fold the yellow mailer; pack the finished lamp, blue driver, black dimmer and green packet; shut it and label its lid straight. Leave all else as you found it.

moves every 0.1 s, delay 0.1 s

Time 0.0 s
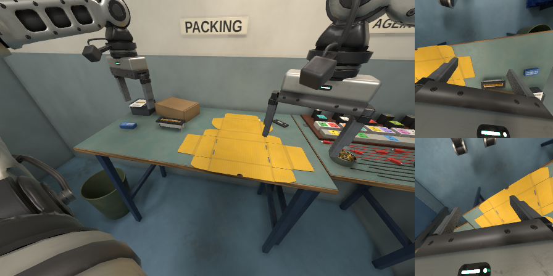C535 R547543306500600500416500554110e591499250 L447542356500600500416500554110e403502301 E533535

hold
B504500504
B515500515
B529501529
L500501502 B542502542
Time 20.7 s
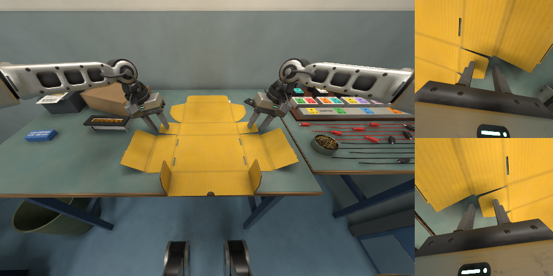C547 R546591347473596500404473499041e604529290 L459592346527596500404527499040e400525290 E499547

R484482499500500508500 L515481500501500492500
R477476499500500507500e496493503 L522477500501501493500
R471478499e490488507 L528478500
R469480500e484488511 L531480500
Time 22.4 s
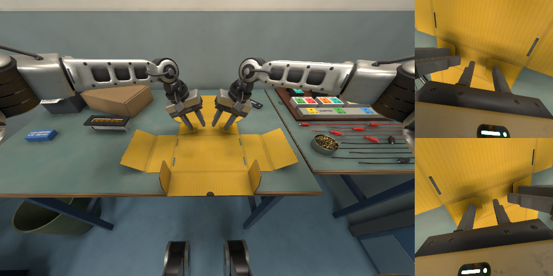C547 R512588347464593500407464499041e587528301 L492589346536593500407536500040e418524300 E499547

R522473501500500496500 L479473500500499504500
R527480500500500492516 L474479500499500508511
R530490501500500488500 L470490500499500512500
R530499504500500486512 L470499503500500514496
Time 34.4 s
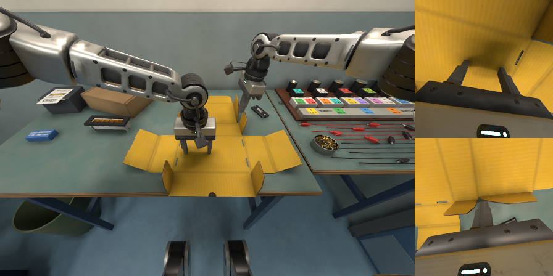C547 R534582361486599501490498599000e582519302 L493593320500600500400500501066e428512302 E499547

R500501494
R500489489503496501500
R499479484506493501524
R497475482508489501500
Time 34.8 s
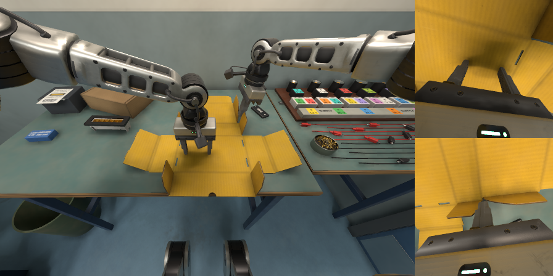C547 R534582357486599502489496599000e586517300 L493593320500600500400500501066e428512302 E499547

R495478482508486501540
R492487480505485501536
R491493480502487501540
R492502480497493500534
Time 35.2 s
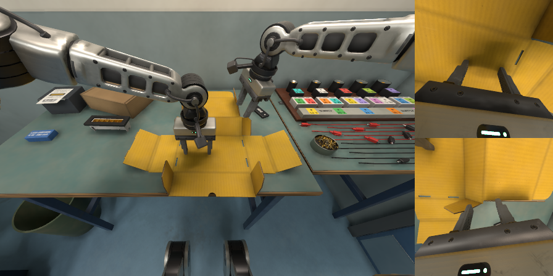C547 R532572350483598513471483594056e594512295 L493593320500600500400500501066e428512302 E499547

R494511481493499498529
R496518480491502497500
R498520481491503497500
R501516488
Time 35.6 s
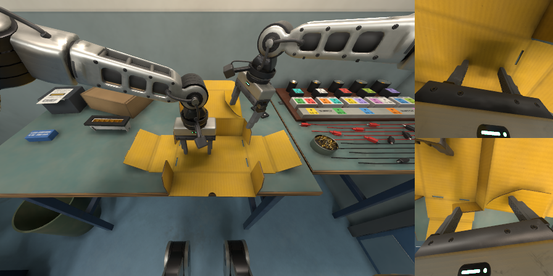C547 R529574342484599506466489593106e594512295 L493593320500600500400500501066e428512302 E499547

R501511494
R501508498
hold
hold
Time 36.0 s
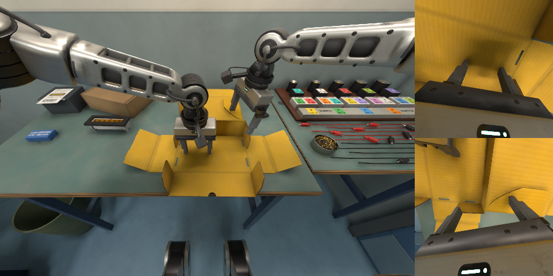C547 R528575339485599504467492594106e594512295 L493593320500600500400500501066e428512302 E499547

hold
R505495509502505501490
R508482513505507502466
R510475495504495500500
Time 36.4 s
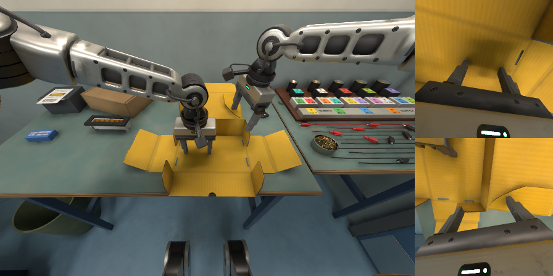C547 R530572341484598507471489595081e595512294 L493593320500600500400500501066e428512302 E499547

R509474470500481496477e514485485
R506483455498475495500e514488485
R502495448496473496476e513495488
R500502446496472496500e512499490
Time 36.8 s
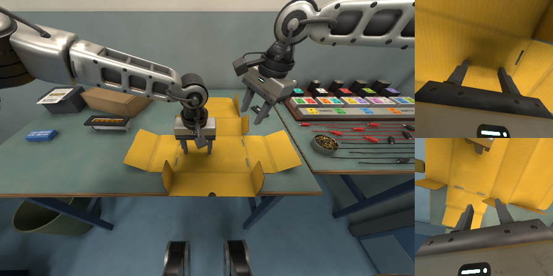C547 R532564327487599504446490584034e600506289 L493593320500600500400500501066e428512302 E499547

R500502446496472497476e508499492
R500503446495473497500e508499493
R499503446494473498500e505500496
R499502446494472499500e503500497
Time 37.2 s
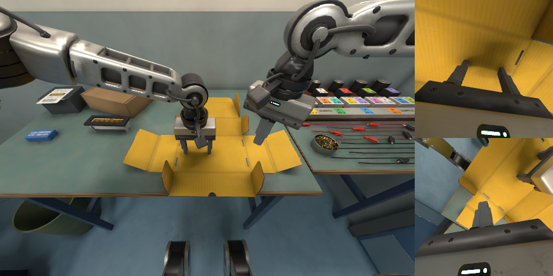C547 R532565303493600494416497555000e605506284 L493593320500600500400500501066e428512302 E499547

R499504446494472500500e501501499
R499513450494473500500e499504504
R500524458493475501500
R500538475494481501500
